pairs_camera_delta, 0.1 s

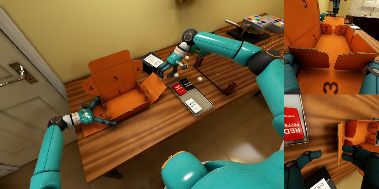R 124 -99 718, -41 71 57, -76 8 -65, 46, tips 0 -32 130, 12 31 130, -12 32 131. L -179 78 678, 82 -23 53, 52 68 -51, 126, tips 0 93 134, 12 -90 137, -12 -86 139. Base. Camera 631, -1 -58 -82

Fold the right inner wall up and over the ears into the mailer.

R: position x=+18 y=+17 z=+44 rotation rx=-0.4 ry=-0.7 rz=+0.5 grip=-1 thumb thumb_x=+0 thumb_y=+0 thumb_z=+0 index index_x=+0 index_y=+0 index_z=+0 middle middle_x=+0 middle_y=+0 middle_z=+0 | L: position x=+0 y=+0 z=+0 thumb thumb_x=+0 thumb_y=-4 thumb_z=+2 index index_x=+0 index_y=+4 index_z=+2 middle middle_x=+0 middle_y=+1 middle_z=+1 | base forward=+0 left=+0 turn_left=+0.0
